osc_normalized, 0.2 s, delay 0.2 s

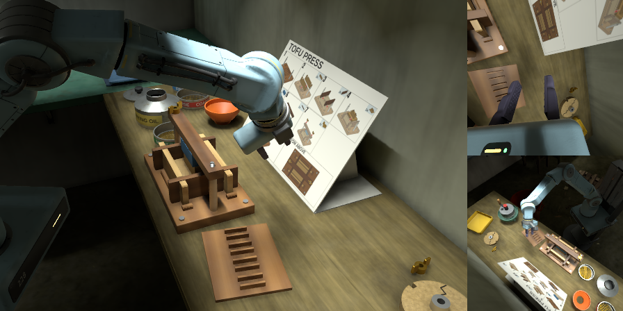R 703 110 230, 30 46 -83, 83 30 47, 40. Camera 644 -637 669, -4 84 -54, 100 5 0

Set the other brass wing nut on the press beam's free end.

[0.119, -0.062, 0.002, 0.136, -0.012, -0.186, -0.11]
